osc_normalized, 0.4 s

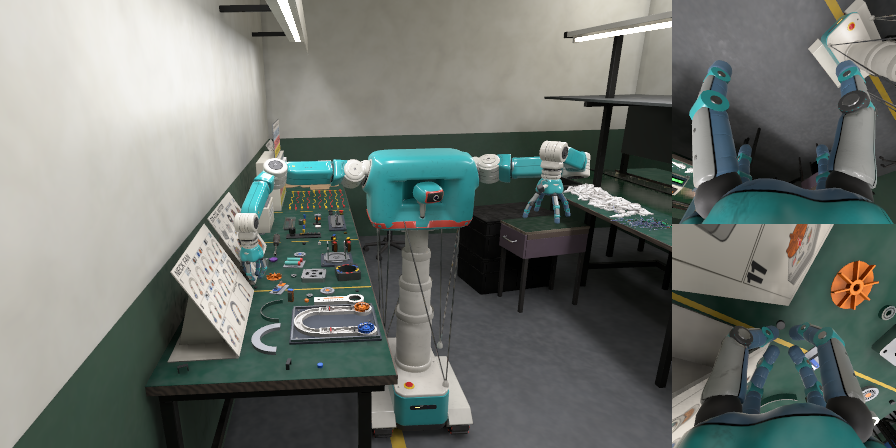R 325 -659 852, -15 4 -99, 26 97 0, 20, tips 0 -17 123, 17 0 123, 0 17 123, -16 0 123. L 394 359 1072, 0 0 -100, 0 -100 0, 126, tips 0 73 123, 73 0 123, 0 -73 123, -73 0 123. Base. Camera 1865 -401 1516, -96 3 -30, 3 100 -2

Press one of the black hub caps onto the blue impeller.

[0.000, 0.000, 0.000, 0.000, 0.000, 0.000, 0.63, 0.000, 0.000, 0.000, -0.027, 0.000, -0.001, 0.000, 0.010, -0.005, 0.105, 0.000, -0.046, 0.000, 0.000, 0.000, 0.000, 0.000, 0.000, -1.00, 0.000, 0.000, 0.000, 0.000, 0.000, 0.000, 0.000, 0.000, 0.000, 0.000, 0.000, 0.000, 0.000, 0.000, 0.000]
